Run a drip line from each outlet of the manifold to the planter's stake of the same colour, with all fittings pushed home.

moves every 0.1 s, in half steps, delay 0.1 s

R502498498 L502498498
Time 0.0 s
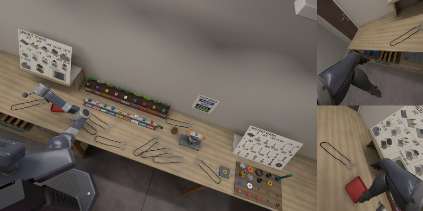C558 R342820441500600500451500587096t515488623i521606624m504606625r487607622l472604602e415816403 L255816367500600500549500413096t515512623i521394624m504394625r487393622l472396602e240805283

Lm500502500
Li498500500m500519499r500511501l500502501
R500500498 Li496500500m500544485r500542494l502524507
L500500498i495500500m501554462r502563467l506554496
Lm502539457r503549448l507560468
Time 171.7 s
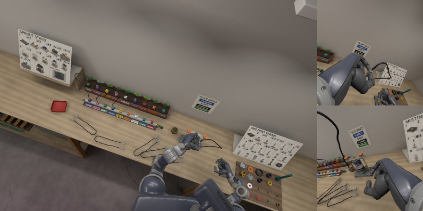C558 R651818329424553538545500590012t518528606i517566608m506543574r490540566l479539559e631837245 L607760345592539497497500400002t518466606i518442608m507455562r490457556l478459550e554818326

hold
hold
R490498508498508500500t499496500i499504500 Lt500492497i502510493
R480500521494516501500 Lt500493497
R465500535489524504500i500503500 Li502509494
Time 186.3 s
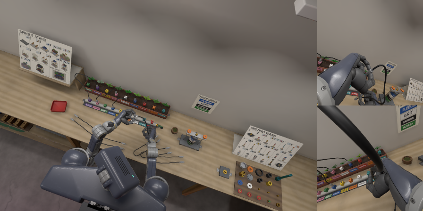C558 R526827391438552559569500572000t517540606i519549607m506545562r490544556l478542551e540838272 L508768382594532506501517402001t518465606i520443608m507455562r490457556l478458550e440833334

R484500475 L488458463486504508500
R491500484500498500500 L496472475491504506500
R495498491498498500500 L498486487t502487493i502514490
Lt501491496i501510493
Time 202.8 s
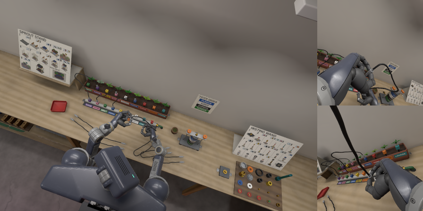C558 R523831395415537539540497591001t517534606i518556608m507544563r490541557l478541551e542838276 L503772382595529513509515402002t518466606i519443608m507455562r490457556l478459551e439834330

R518504534487522494500t502511494m500501500r500502499l500501500e522498524 L481578529512482490500t503475485i506523480
R518504536489522494500 L480580533510482490500t504473482i507526477
R520504538489522494500 L480582535510480492500t504471479i508527474
R517502540491520494500 L479586537509478494500t504471479i508528473
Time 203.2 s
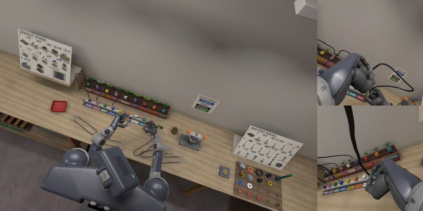C558 R527833403424544548555503584002t517534606i518556608m507545562r490543556l478542551e546837282 L500790390594520527522522405001t519464606i518443608m507455562r490457556l478459551e438837297

R519500542491522494500 L479590539509478494500
R520498546492522497500 L478590543507476493500t504472480
R521496552494522497500 L478586547507474493500
R524494557495524495500 L481582549505472495500
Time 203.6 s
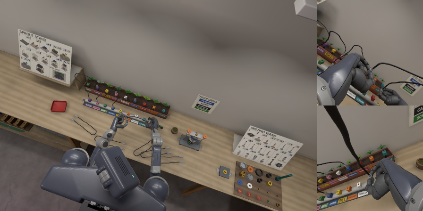C558 R532833414434550556568506574002t518534606i518556608m507545563r490543556l478542551e549836290 L495809400589514544539526412000t519463606i518442608m507455562r490457556l478459551e437834284

R524494561497524495500 L485578552503470496500
R522492561499522496500t502512494i503486491 L487566552503470496500t503473481
R520492558501522496500t502514493i504485490 L491556551501470496500t502477485i507527477l500499499e520510538
R518492558503522496500t502515492i504484489 L495548552499470496500t501480488i506524480m500500498r499499498
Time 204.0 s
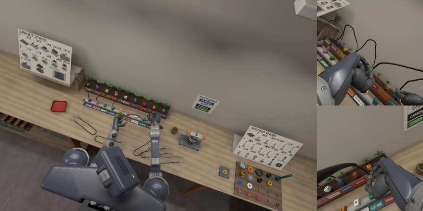C558 R538832428447553566579505561002t518534606i519556608m507545563r490543556l478542551e551832303 L492825412578510562558526423000t519463606i518442608m507455562r490457556l478459551e439835288

R518492560505520495500t502516491i504483488 L498544555495468495500t501484491i505521484m500499498l500499498
R516492560507520493500t502518489i504481486 L500540557490466496500t500488494i504518487m500500499l500500499
R515496555507520493500t503521487i505479484 L505536554487464496500t501485492i505520485m500500501r500500501
R510502546507516493500t503523486i505477482 L509532550485462493500t502481489i505522482l500500501
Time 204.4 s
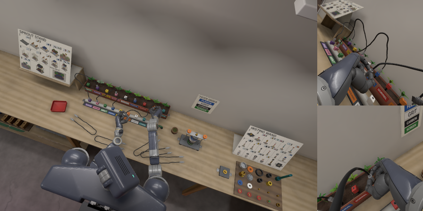C558 R542831444461552576589498546001t517535606i519556608m507545563r490543556l478542551e548826317 L492836427558512581579520441001t518465606i518443608m507454561r489456554l478458549e435838311

R510506536507514495500t504523485i505477481 L512530549483462493500t503477487i506524480
R508510526507510497500 L513532541485466493500t503475484i506526477m500501501
R505510517t504522487i505478483 L513534531489476494500t504472481i507527474
R503510509502502498500t503518491i504481487m500500499r500500499l500500499 L507530519493484495500t504471480i507528473
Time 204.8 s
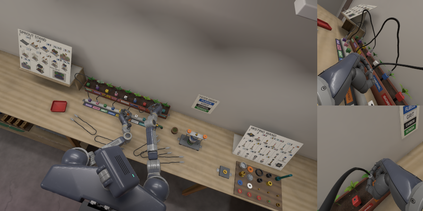C558 R544833450468550580591494540000t517535605i519556607m507545563r490543556l478542551e546823321 L493843437539518590590511459001t518464606i519442608m507455562r490456555l477457550e438834330

R502504502t503513493i503484490m500501498r500501498l500501498 L503522509t504473481
R500502498t502509496i502488493l500501499 L500514502498498500500t503477485i506526477m500499499r500500499
R500500498m500499500r499500500 Lt502481489i505524481m500499498r500499498l500500499
Rm500499501l501499501 Lt502485493i505520485
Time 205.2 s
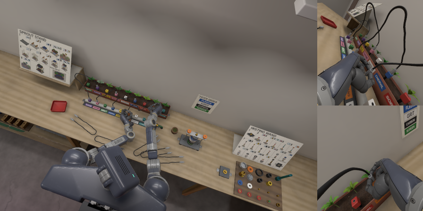C558 R545834451469550581592493539002t517534606i521556608m507546561r490544554l478543550e545823322 L494848439534519592593509463001t517464606i519442608m507454561r490456555l477457550e442832336

Lt501489495i503517488r500500499
Lm500500501r500500501l501500501
hold
hold
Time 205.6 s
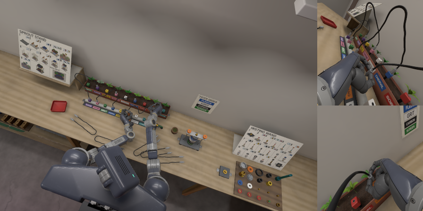C558 R545834451469550581592493539001t517534606i522556608m507545562r489543555l478542550e545823322 L494848439535520592593509463001t517465606i519443608m507454561r490456555l478457550e442832336

Lt502487494m500501501r500501500
hold
Rt504510495i500487491m500500501r500500501
hold
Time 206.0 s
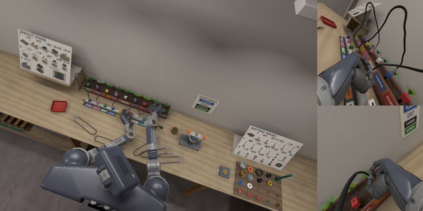C558 R545834451469550581592493539001t517534606i521556608m507545562r489543555l478542550e545823322 L494848439535520592593509463001t517465606i519443608m507455562r490457555l478457550e442832336

hold
Ri502488492
hold
hold
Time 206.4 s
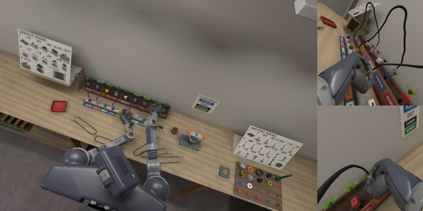C558 R545834451469550581592493539002t520534606i521556608m507545563r489543556l478542550e545823322 L494848439535520592593509463001t517465606i519443608m507455562r490457555l478457550e442832336

hold
hold
hold
hold
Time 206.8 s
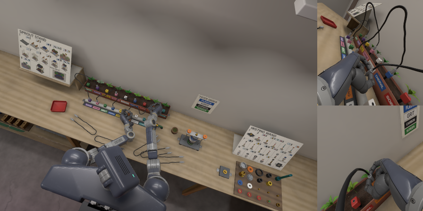C558 R545834451469550581592493539002t519534606i521556608m507545563r489543556l478542550e545823322 L494848439535520592593509463001t517465606i519443608m507455562r490457555l478457550e442832336

hold
hold
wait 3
R502504498491502506500 L500502498496500489500
R503510496482502511500 L502506500491500480500
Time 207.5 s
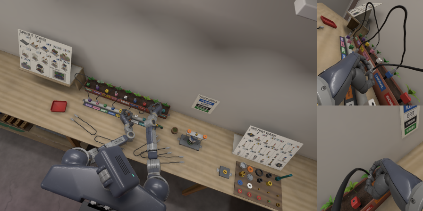C558 R545835451469550580592494539002t519534606i521556608m507545563r489543556l478542550e545822323 L494848439535520592593508463001t517465606i519443608m507455562r490457555l478457550e442832335

R501510496487500506500 L502508500494502487500
R501510496 L498510498
R500516498 L498514498
R500522498502500498500 L500516498500500502500
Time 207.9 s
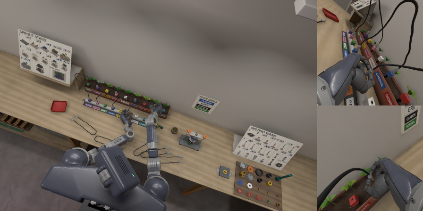C558 R545837451467555577592501539002t519534606i521556608m507545563r489543556l478542550e545821324 L494850439537520591593499462001t517465606i519443608m507455562r490457555l478457550e442832335

R499528496504500499500t501512494i501487492 L500522498499500504500t503483492i504519485l501501501
R499536496504500499500t501515492i501484490 L502528498499500506500t503480489i504521482
R501546496503500496500t501517491i503482489 L502532498497500506500t502477487i505524480
R499550494t501519490i505480486 L505534497497500506500t502475484i507526477
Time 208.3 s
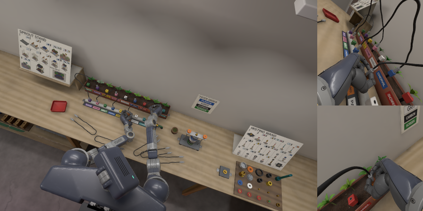C558 R545840451467551579592497540001t521535605i519556607m507545563r489543556l478542550e545822323 L494852439536520591593502463000t521464606i519442608m507455562r490457555l478458551e443832336

R499544494498502500500t500521488i505479486 L503532496t501472478i506527477
Rt499521486i505479485 Lt500472477i507528476
R505530485t498517488 L501526494496500501500t499472478i507528477
Rt499519486i505479484
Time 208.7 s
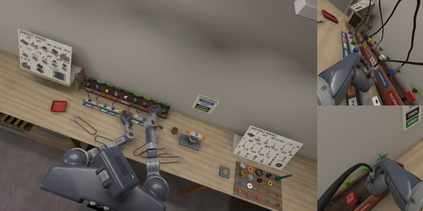C558 R544842453468551580592496540000t523541604i519551606m507545562r489543556l478542550e544821324 L494853440536520591593504463000t524462605i519442607m507455562r490457555l478458551e443832336

R507528485t499520485
Rt499521484i505478482
Rt500521484
R504518490t499517488i504483486m500500502r500499501l500500501
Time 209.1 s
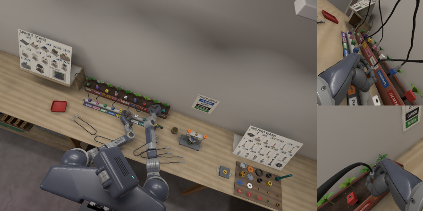C558 R544842453468551580592496540000t523542605i520551607m507545563r489543556l478542550e544822324 L494853439536521591593504463000t525461605i518441607m507455562r490457555l478458551e444832337

R501504496500500500500t497504496i501497495m500499505r500500503l501497503
R500498498t495489501i498511500m500498510r500498508l501498505e508500499
Rt495485502i498515501r500499505l501498507
R502496498i498513501m499500508
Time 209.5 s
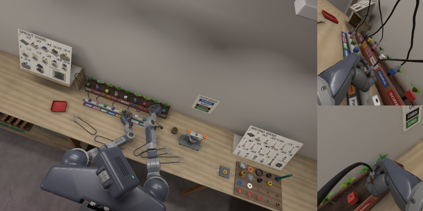C558 R544842452468551580592496540000t520537605i519557607m507543569r490541562l479539555e545821324 L494853439536521591593504463000t525461605i518440607m507455562r490457555l478458551e444832336

R500496500r500500502l500500503
Ri500502500m500501504
Rm500501503r500500502l500500501
Ri500499500
